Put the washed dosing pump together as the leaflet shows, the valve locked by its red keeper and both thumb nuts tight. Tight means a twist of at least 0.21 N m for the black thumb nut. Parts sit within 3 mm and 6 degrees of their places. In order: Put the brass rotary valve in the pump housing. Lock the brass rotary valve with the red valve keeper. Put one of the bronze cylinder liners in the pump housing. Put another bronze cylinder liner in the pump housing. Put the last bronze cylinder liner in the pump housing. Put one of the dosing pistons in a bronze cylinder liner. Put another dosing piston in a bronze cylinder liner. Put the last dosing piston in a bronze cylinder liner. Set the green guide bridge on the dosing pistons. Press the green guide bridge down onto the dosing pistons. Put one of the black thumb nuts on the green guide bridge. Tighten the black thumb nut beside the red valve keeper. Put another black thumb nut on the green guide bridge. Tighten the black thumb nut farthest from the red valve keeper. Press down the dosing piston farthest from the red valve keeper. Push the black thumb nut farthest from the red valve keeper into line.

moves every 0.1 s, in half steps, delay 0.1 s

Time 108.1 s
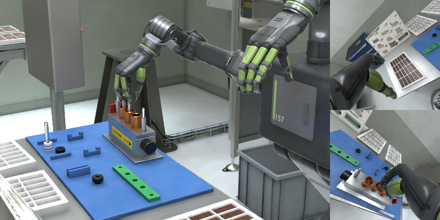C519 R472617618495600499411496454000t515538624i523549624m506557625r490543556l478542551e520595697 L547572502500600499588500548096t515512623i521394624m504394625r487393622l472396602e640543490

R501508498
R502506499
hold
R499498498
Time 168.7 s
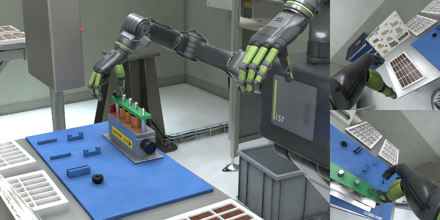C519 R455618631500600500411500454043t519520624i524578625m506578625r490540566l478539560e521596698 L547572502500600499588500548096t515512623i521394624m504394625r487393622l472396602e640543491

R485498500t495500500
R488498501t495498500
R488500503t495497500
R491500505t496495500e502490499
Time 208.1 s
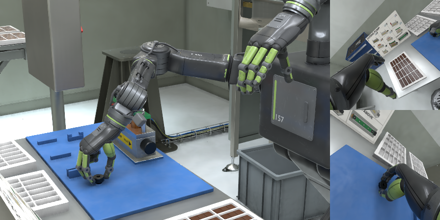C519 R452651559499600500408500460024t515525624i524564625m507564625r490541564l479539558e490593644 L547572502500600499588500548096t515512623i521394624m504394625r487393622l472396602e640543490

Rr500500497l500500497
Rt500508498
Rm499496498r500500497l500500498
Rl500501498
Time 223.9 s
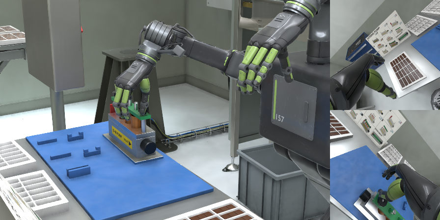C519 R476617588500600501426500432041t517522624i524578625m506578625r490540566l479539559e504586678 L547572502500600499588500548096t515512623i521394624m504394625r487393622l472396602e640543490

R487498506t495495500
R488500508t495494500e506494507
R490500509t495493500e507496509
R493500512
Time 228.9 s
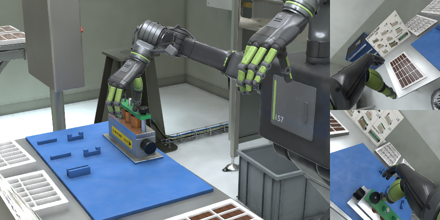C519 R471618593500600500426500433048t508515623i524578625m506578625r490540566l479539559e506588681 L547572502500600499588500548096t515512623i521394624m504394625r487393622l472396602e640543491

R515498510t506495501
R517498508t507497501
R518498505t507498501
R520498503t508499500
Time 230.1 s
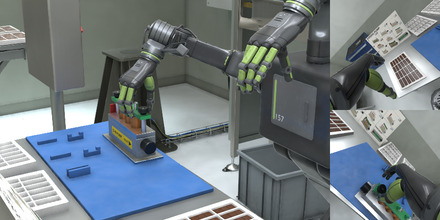C519 R479618595500600501426500432053t517510624i524578625m506578625r490540566l479539559e508588684 L547572502500600499588500548096t515512623i521394624m504394625r487393622l472396602e640543490

R503498482t501509500
R499498484t500509499
R496498485t499509499
R494498485t498509499
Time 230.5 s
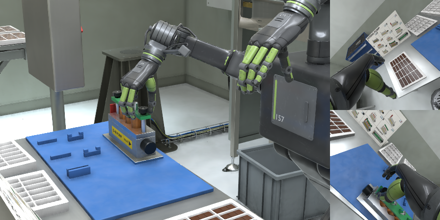C519 R480618592500600501426500432050t519513625i524578625m506578625r490540566l479539559e507586682 L547572502500600499588500548096t515512623i521394624m504394625r487393622l472396602e640543490

R492498486t497507499
R488498489t496506499
R487498491t495504500
R488500493t494501500
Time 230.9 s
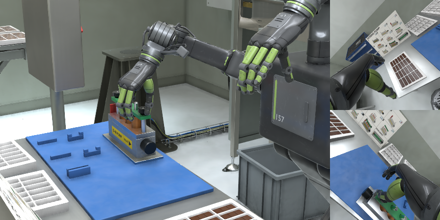C519 R478618589500600500426500432043t519520624i524578625m506578625r490540566l479539559e505586679 L547572502500600499588500548096t515512623i521394624m504394625r487393622l472396602e640543490

R486500496t495499500
R487500499t495497500
R488498503t496495500
R489498505t497495500
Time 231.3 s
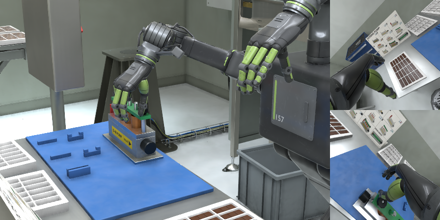C519 R475618588500600501426500432042t515521624i524578625m506578625r490540566l479539559e504586678 L547572502500600499588500548096t515512623i521394624m504394625r487393622l472396602e640543490

R490498507t497494500
R491500511t497493500
R493500512
R496500514t497492501
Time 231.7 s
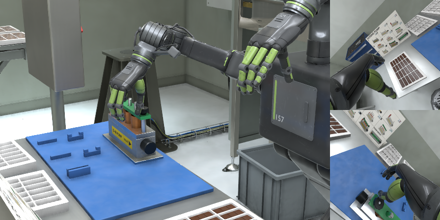C519 R472618589500600501426500433044t515519624i524578625m506578625r490540566l479539559e504586678 L547572502500600499588500548096t515512623i521394624m504394625r487393622l472396602e640543490

R499500517
R503500518t498491501
R507500517t498490500
R509500518t500489500
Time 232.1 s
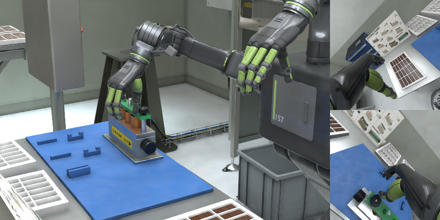C519 R471618591500600500426500433044t513519624i524578625m506578625r490540566l479539559e505587680 L547572502500600499588500548096t515512623i521394624m504394625r487393622l472396602e640543490

R513500517t501488500
R517500514t503489500
R517498510t505491500
R519498507t506494500
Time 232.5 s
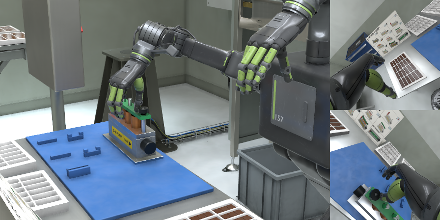C519 R472618595500600500426500432050t510513624i524578625m506578625r490540566l479539559e507588683 L547572502500600499588500548096t515512623i521394624m504394625r487393622l472396602e640543491

R518498503t507496500
R519496501t507499500
R518496499t507501501
R518496497t506503501
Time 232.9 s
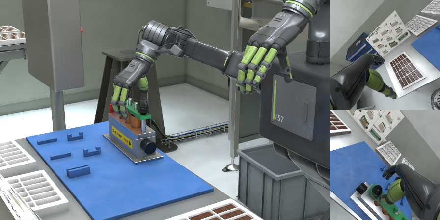C519 R475618596500600501426500432055t513508624i524578625m506578625r490540566l479539559e508589684 L547572502500600499588500548096t515512623i521394624m504394625r487393622l472396602e640543490

R519496494t506505501
R522498498t505506500
R523498502t505507500
R521498507t502506500
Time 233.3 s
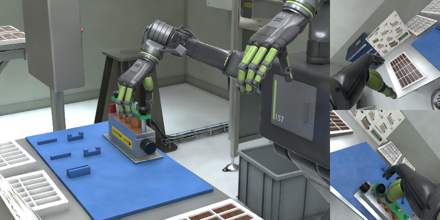C519 R478618596500600500426500432053t518510625i524578625m506578625r490540566l479539559e509589685 L547572502500600499588500548096t515512623i521394624m504394625r487393622l472396602e640543490

R517498510t497503500
R510498507t496501500
hold
hold
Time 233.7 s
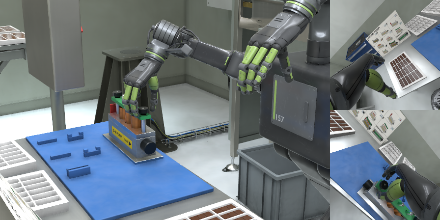C519 R482618598500600500426500432047t517516625i524578625m506578625r490540566l479539559e510590687 L547572502500600499588500548096t515512623i521394624m504394625r487393622l472396602e640543490

R499494498
R499490498
hold
hold
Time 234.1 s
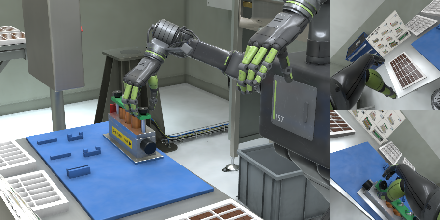C519 R481618598500600500426500432047t516516625i524578625m506578625r490540566l479539559e510589686 L547572502500600499588500548096t515512623i521394624m504394625r487393622l472396602e640543490

hold
R502500501t499505499i500495500m500495500
hold
Rt499505500
R502498499t500503500i500496500m500495500
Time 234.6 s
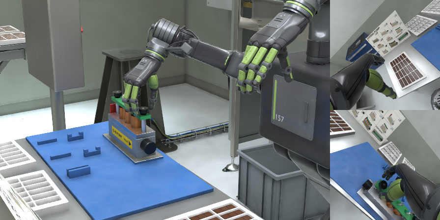C519 R482618598500600500426500432040t515519624i524574625m506575625r490540566l479539559e510589687 L547572502500600499588500548096t515512623i521394624m504394625r487393622l472396602e640543490

Rt500503500i500496500m500495500
Rt500504500
Ri500496500m500495500
Rt500503500i500496500m500495500
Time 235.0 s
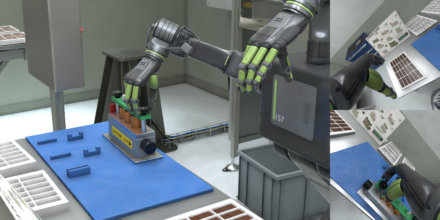C519 R482618598500600500426500432032t515523624i524570625m506569625r490540566l479539559e510589687 L547572502500600499588500548096t515512623i521394624m504394625r487393622l472396602e640543490

Rt500504500i500496500
Ri500496500m500495500
Rt500499500i500496500m500501500
Ri500496500m500501500
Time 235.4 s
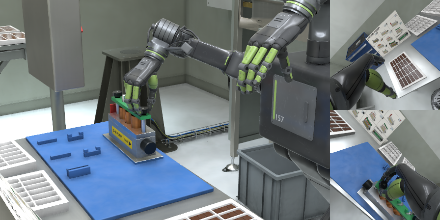C519 R482617598500600500426500432025t515526624i524565625m506566626r490540566l479539559e510589687 L547572502500600499588500548096t515512623i521394624m504394625r487393622l472396602e640543490

Rt500502500i500501500m500498499
Rt501515496i499495498m500491497r500500499l500500499
Rt502524494i498491497m500488496r500500497l501500497
Rt502520494
Rt502522493i498490497m499488495r500500497
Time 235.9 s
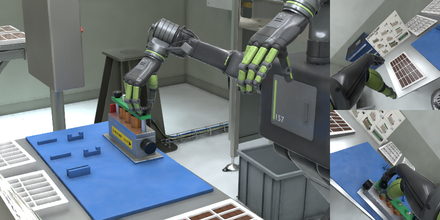C519 R482618598500600500426500432022t515527624i524563625m506565625r490540565l479539558e510589687 L547572502500600499588500548096t515512623i521394624m504394625r487393622l472396602e640543490

Rt502526491i498488496m499486494r500500497l501500497
hold
Rr500500497
Rr500501497l500500498
hold
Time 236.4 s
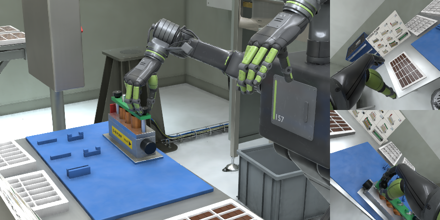C519 R482618598500600500426500432021t515528624i523563625m506565625r490540560l480539554e510589687 L547572502500600499588500548096t515512623i521394624m504394625r487393622l472396602e640543490

hold
Rr500501498l500501499
hold
hold
Rr499501499l500501499
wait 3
